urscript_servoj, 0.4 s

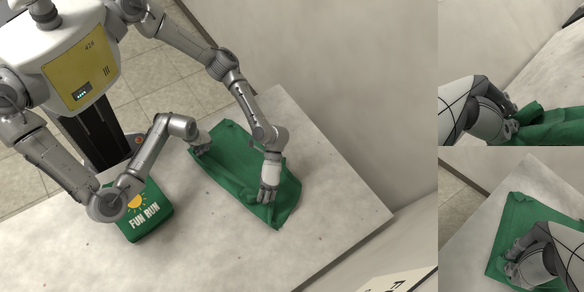R joints 57 16 -82 110 44 -76 41, 430 127 39, -13 -28 -95, 42 85 -31, 0, tips 20 56 129, 25 65 137, 5 58 134, -11 54 132. L joints 44 33 -40 73 90 -42 -46, 759 115 53, 19 -34 -92, -44 81 -39, 0, tips 19 -50 132, 27 -63 136, 7 -61 135, -11 -54 132. Torso joints 775. Base. Camera 817 -301 1165, -25 39 -89, 81 58 3
servoj([1.0017, 0.2787, -1.4386, 1.9155, 0.7690, -1.3297, 0.7135]) # right
rq_move(255) # right
set_thumb([0.020, 0.056, 0.129]) # right
set_index([0.025, 0.065, 0.137]) # right
set_middle([0.005, 0.058, 0.134]) # right
set_ring([-0.011, 0.054, 0.132]) # right
servoj([0.7657, 0.5771, -0.6922, 1.2730, 1.5728, -0.7277, -0.8010]) # left
rq_move(255) # left
set_thumb([0.019, -0.050, 0.132]) # left
set_index([0.027, -0.063, 0.136]) # left
set_middle([0.007, -0.061, 0.135]) # left
set_ring([-0.011, -0.054, 0.132]) # left
set_torso([0.775])
set_base([0.000, 0.000, 0.0000])

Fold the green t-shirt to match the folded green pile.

servoj([1.0286, 0.2358, -1.4497, 1.8493, 0.8315, -1.3413, 0.6676]) # right
set_thumb([0.022, 0.081, 0.114]) # right
set_index([0.021, 0.036, 0.124]) # right
set_middle([0.005, 0.049, 0.129]) # right
servoj([0.7498, 0.5488, -0.6351, 1.1774, 1.6674, -0.7605, -0.9778]) # left
set_thumb([0.023, -0.082, 0.113]) # left
set_index([0.021, -0.037, 0.124]) # left
set_middle([0.006, -0.049, 0.129]) # left
